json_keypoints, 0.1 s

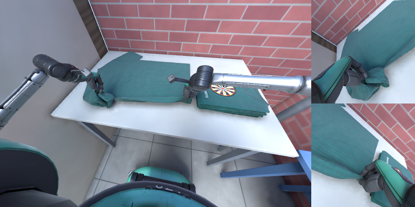R 512 -71 846, -10 1 -99, 99 -2 -10, 0, tips 17 43 123, 22 58 126, 2 57 125, -12 52 122, -28 54 109. L 455 372 892, -7 0 -100, -100 1 7, 0, tips 14 -58 117, 21 -48 122, 3 -61 126, -12 -52 122, -28 -54 109. Base. Head 10 45. Camera 140 14 1272, 59 12 -80, 17 -98 -2
{"right": {"points": [523.7, -71.2, 965.0, 501.6, -70.4, 846.6, 521.5, -70.7, 844.6], "thumb": [16.8, 42.6, 122.7], "index": [21.7, 58.1, 125.6], "middle": [2.4, 56.9, 124.8], "ring": [-12.5, 51.6, 121.9], "little": [-27.5, 53.8, 109.2]}, "left": {"points": [463.1, 372.1, 1011.9, 445.2, 371.8, 892.8, 465.1, 371.6, 891.5], "thumb": [14.2, -58.1, 116.5], "index": [21.3, -47.9, 121.8], "middle": [3.4, -60.7, 126.0], "ring": [-12.5, -52.0, 121.8], "little": [-27.7, -53.9, 109.4]}, "base": [0.0, 0.0, 0.000], "head": [0.175, 0.784]}

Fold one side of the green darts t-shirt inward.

{"right": {"points": [543.4, -71.7, 972.7, 513.1, -71.3, 856.1, 532.8, -71.6, 852.7], "thumb": [21.7, 80.8, 98.5], "index": [19.1, 32.4, 113.4], "middle": [4.3, 44.6, 118.9], "ring": [-12.5, 52.3, 121.8], "little": [-27.5, 52.8, 109.2]}, "left": {"points": [491.3, 372.1, 1033.2, 469.1, 372.1, 914.9, 489.0, 371.9, 912.8], "thumb": [20.7, -77.7, 102.0], "index": [19.6, -35.2, 114.8], "middle": [5.1, -44.9, 118.5], "ring": [-12.5, -51.9, 121.7], "little": [-27.6, -53.8, 109.4]}, "base": [0.1, 0.0, 0.000]}
